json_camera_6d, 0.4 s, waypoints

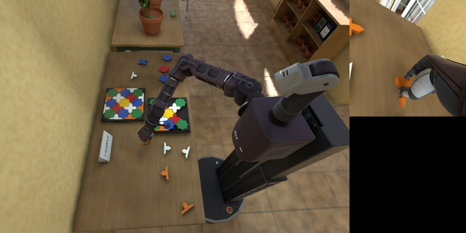R -148 136 999, -6 53 85, -64 63 -44, 10, tips 13 23 105, 13 54 106, 6 38 53, -9 36 47, -18 35 43. Base. Camera 979, 6 -53 -85
{"arm": {"position": [-0.148, 0.136, 0.999], "rotation": [0.768, 0.566, -0.299, -0.638, 0.635, -0.437], "gripper": 0.010, "thumb": [0.013, 0.023, 0.105], "index": [0.013, 0.054, 0.106], "middle": [0.006, 0.038, 0.053], "ring": [-0.009, 0.036, 0.047], "little": [-0.018, 0.035, 0.043]}, "base": [0.000, 0.000, 0.000]}

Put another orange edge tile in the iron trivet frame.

{"arm": {"position": [-0.155, 0.084, 1.031], "rotation": [0.914, 0.369, -0.166, -0.400, 0.766, -0.503], "gripper": 0.000, "thumb": [0.013, 0.027, 0.104], "index": [0.014, 0.049, 0.105], "middle": [0.005, 0.037, 0.056], "ring": [-0.009, 0.035, 0.050], "little": [-0.018, 0.034, 0.045]}, "base": [0.000, 0.000, 0.000]}
